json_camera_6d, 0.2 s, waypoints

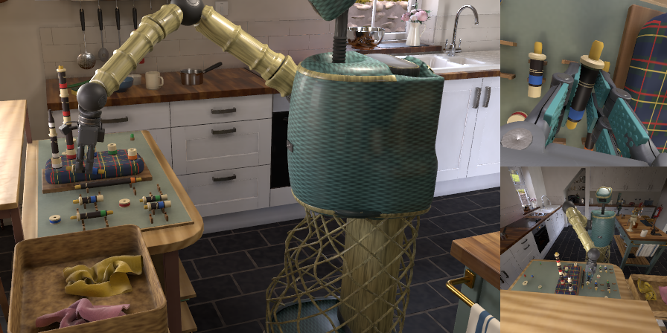R -522 -2 1694, -22 89 40, -23 -44 87, 19. Base. Camera 741, 1 -93 -36
{"arm": {"position": [-0.522, -0.002, 1.694], "rotation": [-0.949, -0.103, -0.299, -0.226, -0.442, 0.868], "gripper": 0.019}, "base": [0.000, 0.000, 0.000]}

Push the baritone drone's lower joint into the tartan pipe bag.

{"arm": {"position": [-0.525, -0.028, 1.698], "rotation": [-0.912, -0.294, -0.285, -0.100, -0.515, 0.852], "gripper": 0.000}, "base": [0.000, 0.000, 0.000]}
